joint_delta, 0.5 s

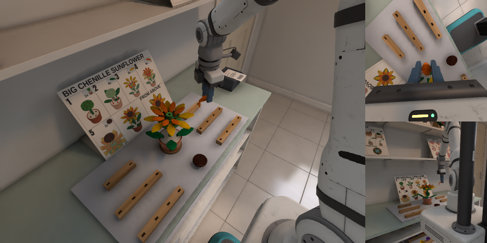R joints 29 23 108 -5 50 92, 484 -257 228, -4 -6 -100, -88 48 1, 21. Torso joints 581. Base. Camera 218 222 644, 43 -55 -71, -78 -63 2

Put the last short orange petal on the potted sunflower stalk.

R398480507507544945479 B500500500
